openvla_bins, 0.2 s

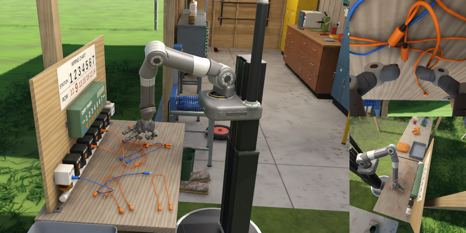R -191 138 2184, -13 66 74, -99 -4 -15, 22, tips 0 -24 158, 30 123 158, 0 22 160, -30 125 157. Base. Camera 1005, 3 -93 -38

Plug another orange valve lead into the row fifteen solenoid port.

128 141 139 128 128 128 37 128 128 128 128 128 128 128 128 128 128 128 128 128 128 128
